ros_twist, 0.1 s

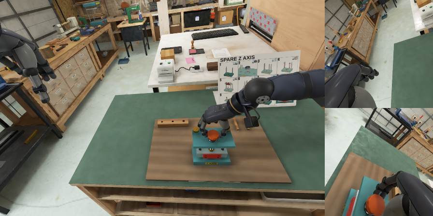R 461 -179 184, 0 0 -100, 72 70 0, 35, tips 15 18 124, 24 68 125, 6 69 125, -11 43 56, -22 42 51. L 582 222 497, 0 0 -100, -100 0 0, 96, tips 15 12 123, 21 -106 124, 4 -106 125, -13 -107 122, -28 -104 102. Base. Camera 188 97 646, 72 -26 -64, -44 -89 -13

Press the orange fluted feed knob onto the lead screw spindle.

right_twist: {linear: {x: 0.001, y: -0.002, z: 0.019}, angular: {x: 0.00, y: 0.00, z: 0.00}}
right_gripper: {position: 0.021}
right_thumb: {thumb_x: 0.000, thumb_y: 0.000, thumb_z: 0.000}
right_index: {index_x: 0.000, index_y: 0.000, index_z: 0.000}
right_middle: {middle_x: 0.000, middle_y: 0.000, middle_z: 0.000}
right_ring: {ring_x: 0.000, ring_y: 0.000, ring_z: 0.000}
right_little: {little_x: 0.000, little_y: 0.000, little_z: 0.000}
left_twist: {linear: {x: 0.000, y: 0.000, z: 0.000}, angular: {x: 0.00, y: 0.00, z: 0.00}}
left_gripper: {position: 0.096}
left_thumb: {thumb_x: 0.000, thumb_y: 0.000, thumb_z: 0.000}
left_index: {index_x: 0.000, index_y: 0.000, index_z: 0.000}
left_middle: {middle_x: 0.000, middle_y: 0.000, middle_z: 0.000}
left_ring: {ring_x: 0.000, ring_y: 0.000, ring_z: 0.000}
left_little: {little_x: 0.000, little_y: 0.000, little_z: 0.000}
cmd_vel: {linear: {x: 0.000, y: 0.000}, angular: {z: 0.00}}
